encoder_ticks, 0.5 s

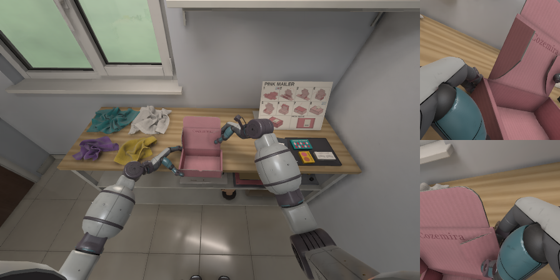R joints 30 15 -16 102 42 -74 45, 669 -26 889, -17 71 -68, 96 -4 -28, 1, tips 21 45 152, 29 66 153, 6 67 153. L joints 10 25 -7 96 84 -45 5, 592 150 798, 0 -89 -46, -100 0 0, 119, tips 22 21 146, 29 -136 150, 6 -129 154. Torso joints 540. Base. Head 1 50. Camera 141 1 1514, 64 1 -77, 2 -100 0
2386,2218,1865,3205,2530,1210,2557,1,21,45,152,29,66,153,6,67,153,2163,2337,1966,3145,2999,1538,2109,119,22,21,146,29,-136,150,6,-129,154,540,0,0,2048,2060,2616

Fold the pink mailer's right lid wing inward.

2499,2189,1854,3026,2594,1057,2620,0,22,56,148,29,59,151,6,63,152,2169,2338,1961,3142,3000,1530,2107,118,20,13,149,30,-121,155,5,-124,155,540,0,0,2048,2060,2616
